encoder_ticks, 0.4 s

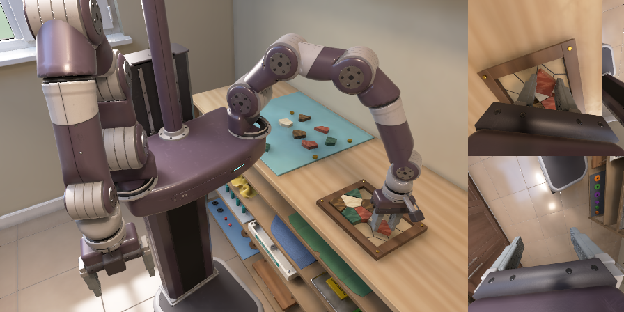R joints 31 -5 28 134 1 23 -17, 248 -301 1067, 0 0 -100, 26 96 0, 94. L joints 24 39 40 70 0 30 118, 453 364 915, 0 0 -100, -62 -78 0, 37. Torso joints 815. Base. Camera 680 -346 1645, -63 48 -60, 62 78 -2
2406,1995,2372,3569,2055,2306,1857,94,2320,2494,2507,2847,2044,2391,3389,37,815,0,0,2048

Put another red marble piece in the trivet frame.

2406,1995,2372,3569,2056,2306,1857,94,2320,2509,2507,2838,2044,2385,3389,32,815,0,0,2048
